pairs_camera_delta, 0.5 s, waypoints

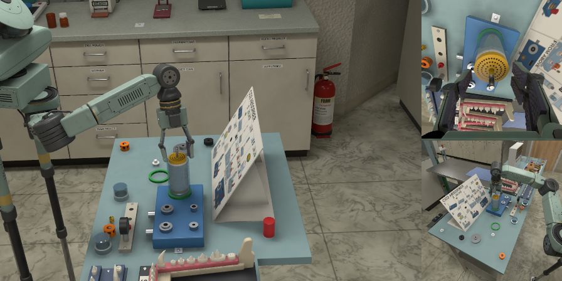R -102 42 1724, 12 95 29, 96 -19 22, 67. Base. Camera 1090, -3 -86 -50

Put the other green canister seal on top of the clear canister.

position x=-27 y=-39 z=+39 rotation rx=+2.9 ry=-0.7 rz=+0.9 grip=+9 | base forward=+0 left=+0 turn_left=+0.0
